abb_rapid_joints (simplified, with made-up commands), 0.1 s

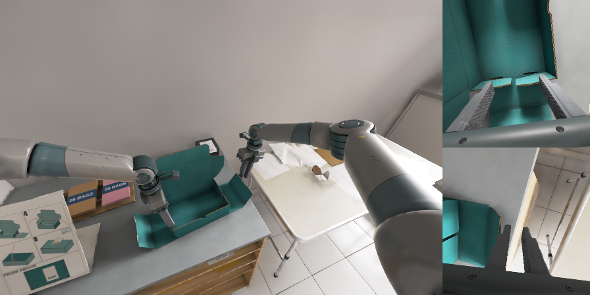R joints 81 37 -106 68 105 -64 13, 699 -281 48, -5 21 -98, 22 -95 -22, 21. L joints 95 25 -123 106 86 -53 3, 557 92 82, 1 -10 -99, -98 -22 1, 84. Torso joints 782. Base. Camera 139 -22 719, 76 -19 -62, -25 -97 0
T_ROB_R: MoveAbsJ [81.1,36.7,-106.4,67.6,104.9,-63.7,13.0], v10, fine, tool0;
T_ROB_R: g_MoveTo 20.5;
T_ROB_L: MoveAbsJ [95.2,25.3,-123.0,105.9,86.0,-53.0,2.9], v10, fine, tool0;
T_ROB_L: g_MoveTo 83.6;
Set_torso [782.4];
Set_base [0.0,0.0,0.0];

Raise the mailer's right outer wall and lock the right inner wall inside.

T_ROB_R: MoveAbsJ [75.6,38.1,-100.7,66.3,111.0,-60.0,6.8], v300, fine, tool0;
T_ROB_L: MoveAbsJ [94.6,25.0,-123.5,105.8,84.8,-52.7,3.8], v50, fine, tool0;
T_ROB_L: g_MoveTo 83.8;
Set_base [-0.1,0.0,0.0];
